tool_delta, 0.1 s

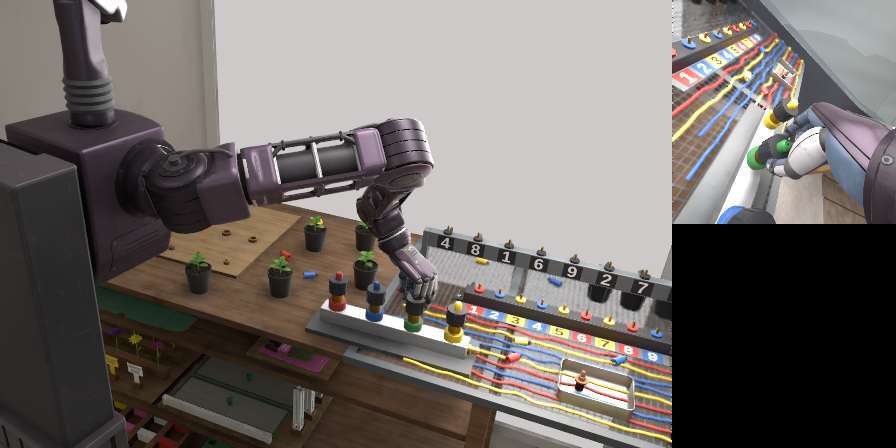R 189 658 990, 0 100 -1, 85 0 -52, 18, tips 13 18 105, 12 61 105, 5 36 59, -8 34 53, -17 33 48. Base. Camera 773, 2 45 89, 100 -5 0

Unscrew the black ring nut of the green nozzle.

R500500500501500447485t501515497i502484496m500500497r500500498l500500498 B500500500
